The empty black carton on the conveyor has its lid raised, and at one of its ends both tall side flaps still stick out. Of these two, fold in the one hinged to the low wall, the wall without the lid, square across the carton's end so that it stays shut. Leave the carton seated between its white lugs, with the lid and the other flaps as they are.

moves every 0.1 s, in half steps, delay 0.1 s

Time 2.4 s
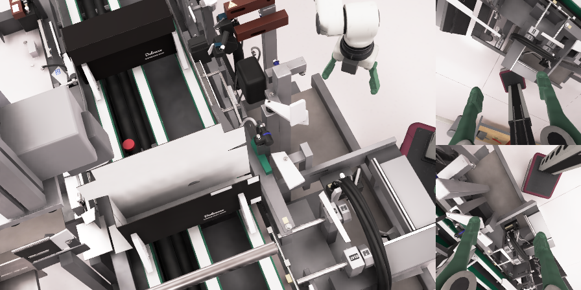C562 R549773428500600500590500457100e541707485 L592748342500600500410500543100e644710366

hold
Re496510502
Re492526504
Re493528502
R500500497498502499460
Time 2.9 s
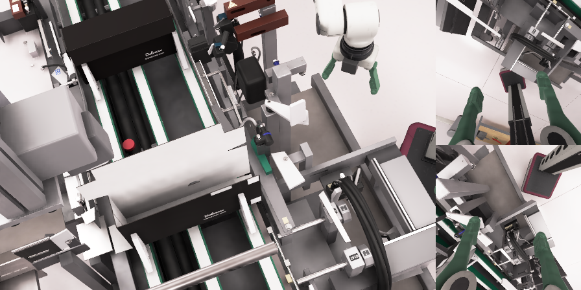C562 R549773428500600500590500457100e540709486 L592748342500600500410500543100e644710366

R502498488495508493460e502492501
R501494480491516489460e503496500
R499492473489522485460e504484498
R497492469487526481460e503490500
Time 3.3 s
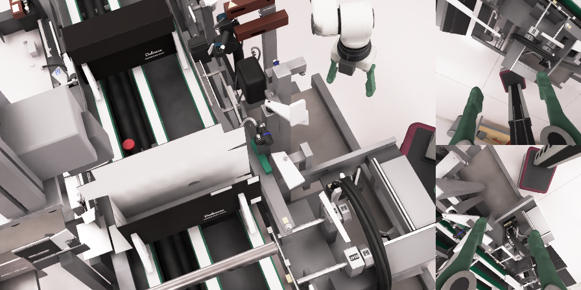C562 R549772424506600495586492450075e540710486 L592748342500600500410500543100e644710366

R494492469487528481460e500508500
R492492470489530483460e504488498
R489494470489530483460e507476495
R489492470489528483460e504486498
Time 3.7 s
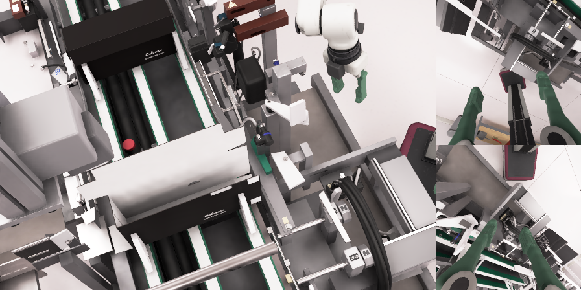C562 R547771418517597484571477434039e541708486 L592748342500600500410500543100e644710366

R489490473490528484465e501496498
R486492473490530484500e500498500
R483492473490530484500
R484492476491530482500
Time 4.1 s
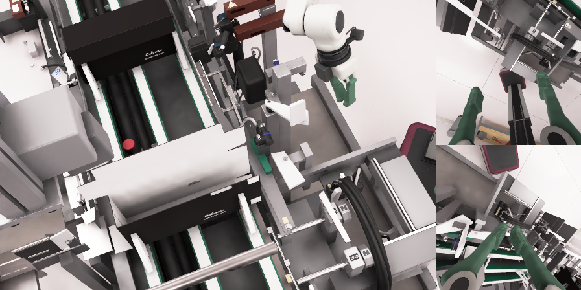C562 R545769412525593472551463422003e541705485 L592748342500600500410500543100e644710366

R484492476490530481500
R484490476489530483500
R484490476490530484500
R482490475491528482500
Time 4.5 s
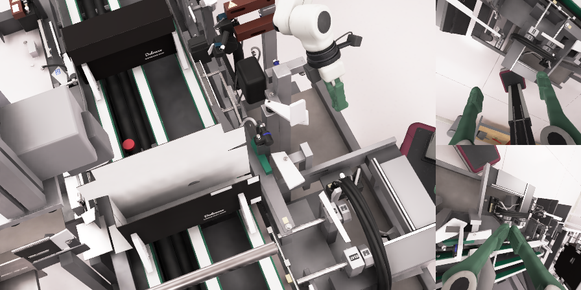C562 R541767407529587459527452417000e541706486 L592748342500600500410500543100e644710366

R482490475490528481500
R481490473489530483500
R479490475487530484500
R479488475487528484500
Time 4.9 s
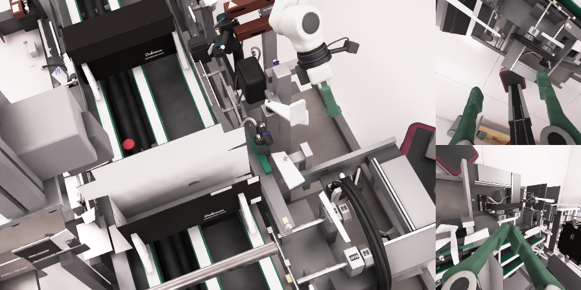C562 R537765401530579447501444417000e541705485 L592748342500600500410500543100e644710366

R478488476487528481500
R478488476486528483500
R478488476487528484500
R475488477487528484500
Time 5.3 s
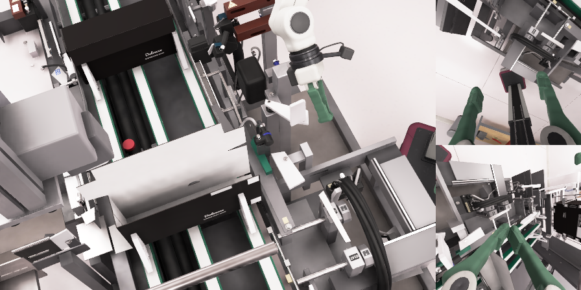C562 R532762396527569433476437426000e541707486 L592748342500600500410500543100e644710366

R474488478486530486500
R474488481486530486500
R473486483484530484500
R472488484484528484500
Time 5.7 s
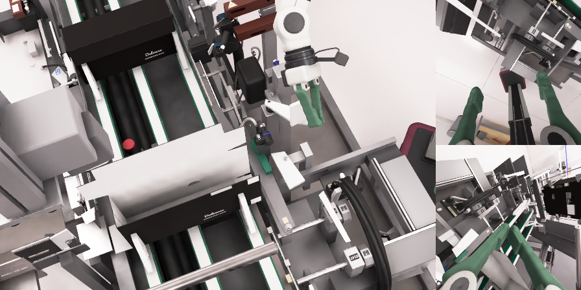C562 R526759392519559422453435440000e541709487 L592748342500600500410500543100e644710366

R473490485486530486500
R473492488489530485500
R473490488487530484500
R472494490487530484500
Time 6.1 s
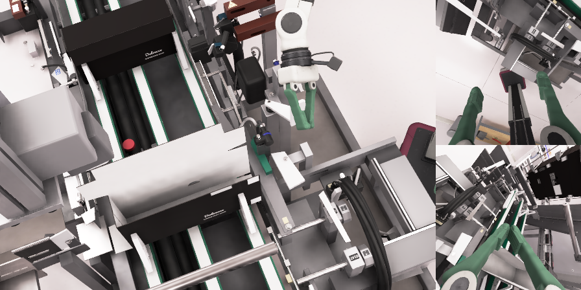C562 R520757389507549413434437459000e541713490 L592748342500600500410500543100e644710366

R472496493489530485500
R474496494489530485500
R475496495489532485500
R477500496490532484500
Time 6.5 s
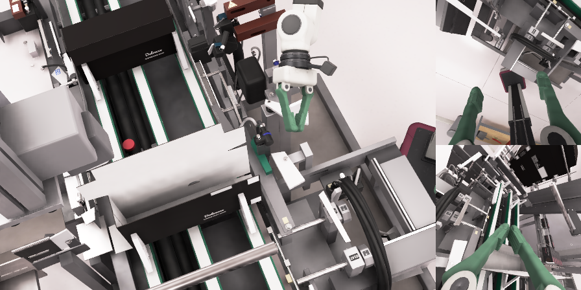C562 R514756387492541409420443481000e541718492 L592748342500600500410500543100e644710366

R480502496493530484500
R484502494493530484500
R485502493493530484500
R486502491493530484500
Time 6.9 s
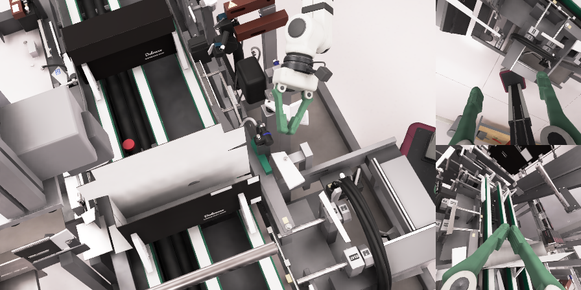C562 R509756386476538411412454504000e541728494 L592748342500600500410500543100e644710366

R486502491493530484500
R486500488491530482500
R485498487491532482500
R483498486493532484500
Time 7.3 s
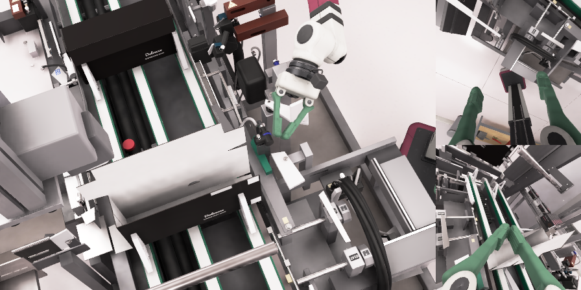C562 R506757384461537416410467527000e541745491 L592748342500600500410500543100e644710366

R482498485493530484500
R479500485492530485500
R477502486492532485500
R478504489492532485500
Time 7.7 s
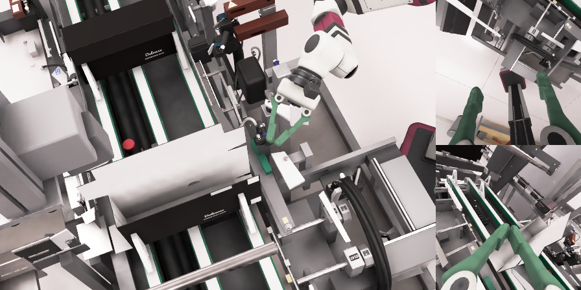C562 R502757381447538424415480549000e543761479 L592748342500600500410500543100e644710366

R479508490493532484500
R482512490493532484500
R482516490493532484500
R485518490494530482500
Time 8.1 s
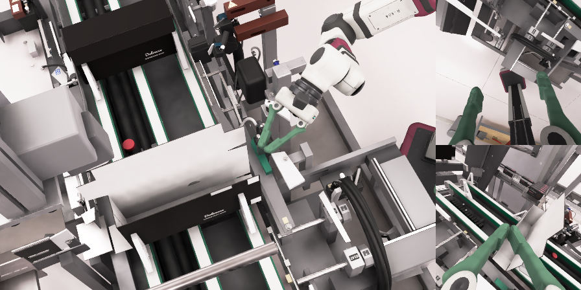C562 R497759378435541436428494569000e546771463 L592748342500600500410500543100e644710366

R489522491497530482500
R492526494498532483500
R498530493497532485500
R502532491500532484500
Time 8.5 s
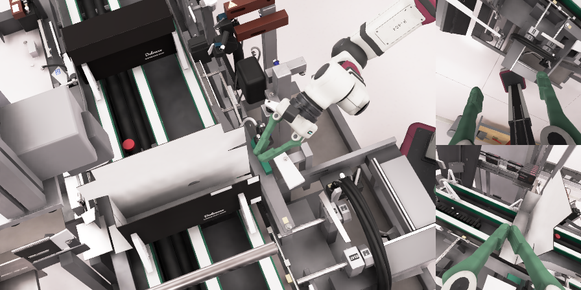C562 R495764377428549451446505584000e551776449 L592748342500600500410500543100e644710366

R505534491502532486500
R509536492503534487500
R515538494506534487500
R521538494507532488500
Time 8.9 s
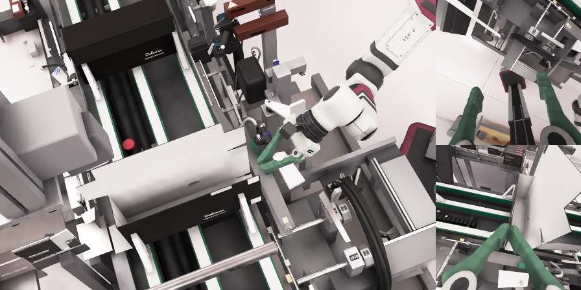C562 R496772375424558470469508595000e559778435 L592748342500600500410500543100e644710366

R529538493509532492500
R532532493511530496500
R528524495510524498500
R520516498507516498500
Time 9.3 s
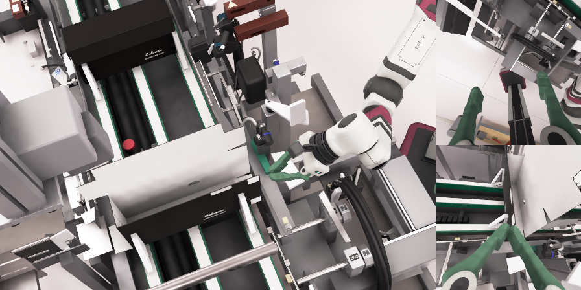C562 R502780373423564492491502600000e568779423 L592748342500600500410500543100e644710366

R508508499504508498500
hold
hold
hold
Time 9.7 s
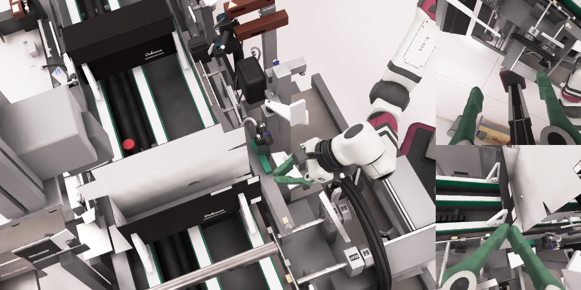C562 R504782373424564498497500600000e571778419 L592748342500600500410500543100e644710366

hold
R485510496
R472522493
R465526492
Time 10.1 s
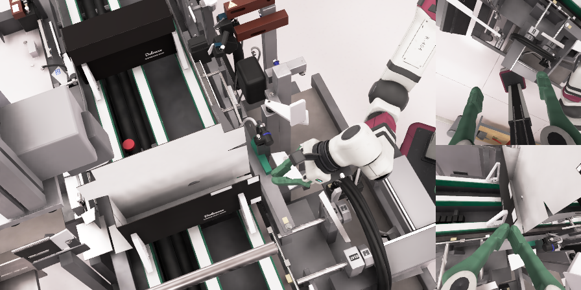C562 R502783372424564498497500600000e570777419 L592748342500600500410500543100e644710366

R465526495
R472524503
R480520512
R487520518
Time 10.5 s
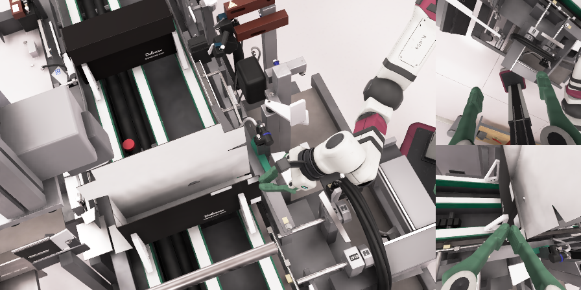C562 R495789372424565498497500600000e567776420 L592748342500600500410500543100e644710366

R493522520
R493524518
R490526518
R489526517
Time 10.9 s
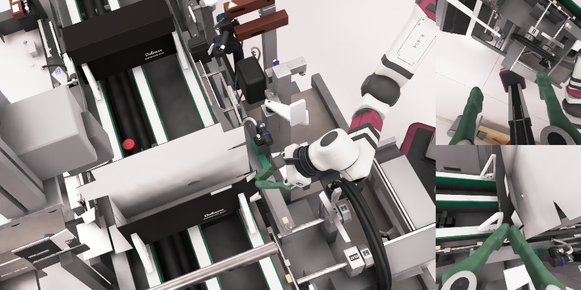C562 R493794376424564498497500600000e567779424 L592748342500600500410500543100e644710366

R487524515
R487524515
R487524513
R484524510
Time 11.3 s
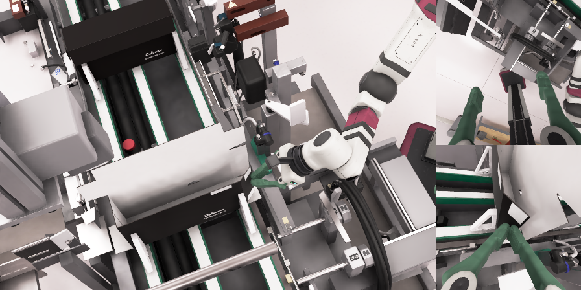C562 R490799380424565498497500600000e566780428 L592748342500600500410500543100e644710366

R483524511
R483524511
R480526512
R480524512
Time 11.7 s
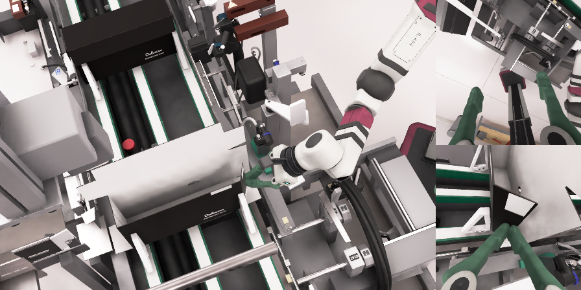C562 R486805382424565498497500600000e565781430 L592748342500600500410500543100e644710366

R481524510
R481524507
R481522505
R487512503
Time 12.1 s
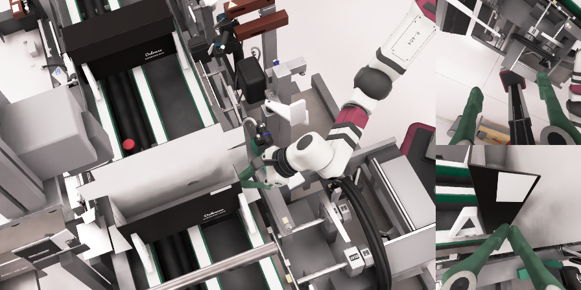C562 R482810384424565498497500600000e563780431 L592748342500600500410500543100e644710366

hold
hold
R502500501
R503500500
R513496500
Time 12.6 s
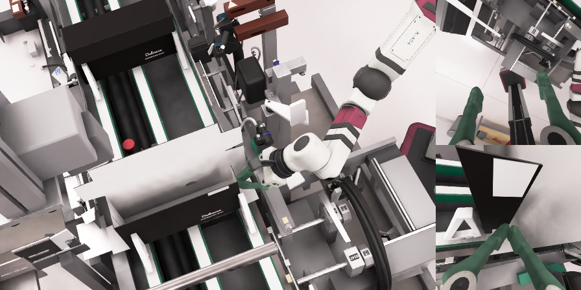C562 R481811384424564498497500600000e563780430 L592748342500600500410500543100e644710366

R526488501500500500540
R541474503500500500540
R554458504500500500540
R561444504500500500540
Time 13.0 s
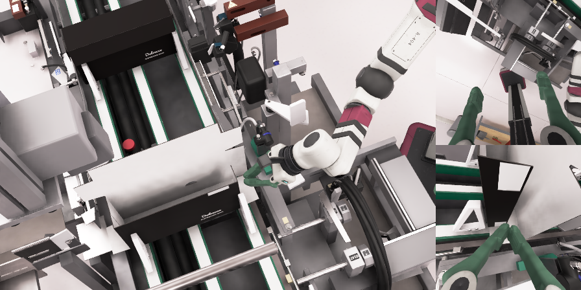C562 R487807384424564497497500600000e565782433 L592748342500600500410500543100e644710366

R561434504500500500540
R559432505500502500540
R556434505501502498540
R547442503501502498540
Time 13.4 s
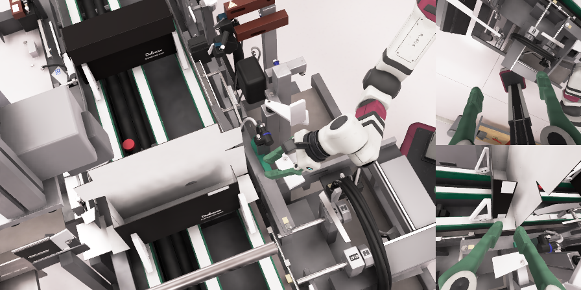C562 R501793385423564497496501600027e570786433 L592748342500600500410500543100e644710366

R536454501502502501540
R520474501500500500540
R506492499501500498540
R500500500501502498540
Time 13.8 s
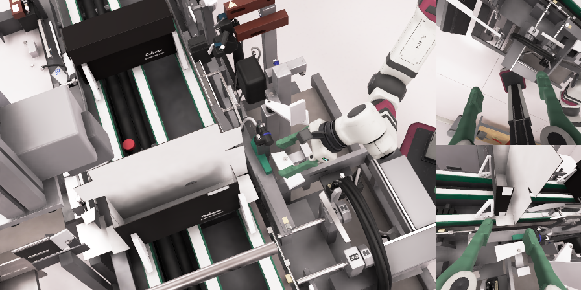C562 R507785386423564497496501600063e572786430 L592748342500600500410500543100e644710366

R500500500500500500532
R500500500500500500500
hold
hold
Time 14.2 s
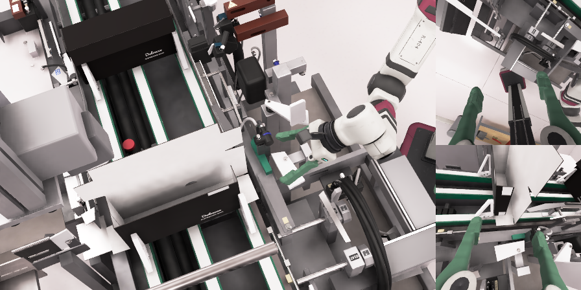C562 R507785386424564498497500600098e572785430 L592748342500600500410500543100e644710366

hold
hold
hold
hold
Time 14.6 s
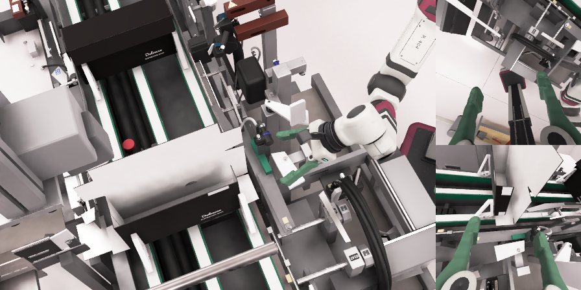C562 R507785386424564498497500600099e572785430 L592748342500600500410500543100e644710366

hold
hold
hold
hold
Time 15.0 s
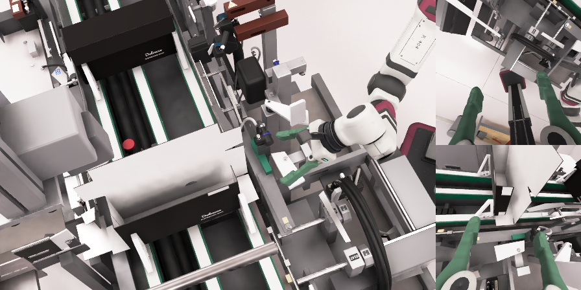C562 R507785386424564498497500600099e572785430 L592748342500600500410500543100e644710366

done
